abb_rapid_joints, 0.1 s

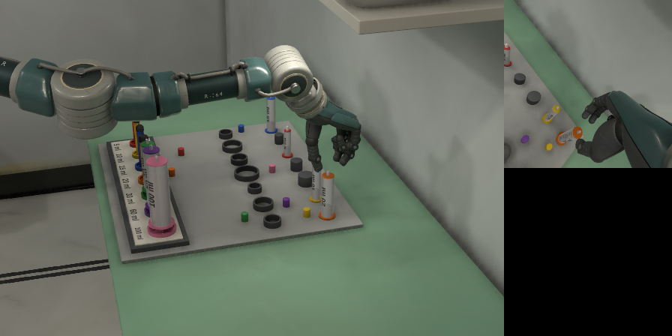R joints 80 26 -70 41 86 -58 -22, 772 -177 124, 1 0 -100, 85 53 1, 35, tips 15 22 124, 24 72 126, 6 72 125, -10 40 67, -22 39 59. Torso joints 678. Camera 590 -1510 805, 3 89 -46, 100 -4 -2
MoveAbsJ [79.9,26.1,-70.2,41.5,85.6,-57.7,-22.2], vmax, fine, tool0;
g_MoveTo 34.8;
Set_thumb [14.8,22.0,124.4];
Set_index [24.0,71.9,125.9];
Set_middle [5.8,71.6,125.3];
Set_ring [-9.7,40.3,66.5];
Set_little [-21.5,39.3,59.5];
Set_torso [678.2];

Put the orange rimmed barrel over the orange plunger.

MoveAbsJ [79.5,26.3,-70.3,41.9,85.5,-57.3,-22.0], vmax, fine, tool0;
Set_thumb [14.9,21.8,124.4];
Set_index [24.0,71.8,125.9];
Set_middle [5.8,71.7,125.3];
Set_ring [-9.7,40.3,66.8];
Set_little [-21.5,39.5,59.7];
